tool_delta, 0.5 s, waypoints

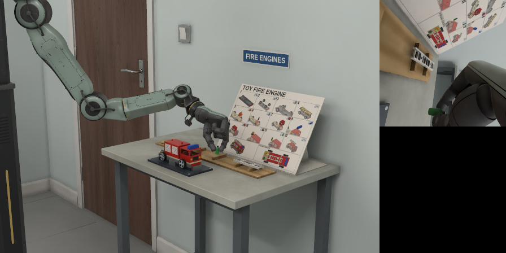R 98 551 1921, 0 64 -77, 100 -5 -5, 0, tips 19 43 149, 22 69 150, 8 53 76, -14 51 67. Base. Camera 648, 0 24 97, 100 0 0

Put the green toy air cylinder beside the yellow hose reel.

R451442412461503467500t501510497i501490497m500500500r500500501
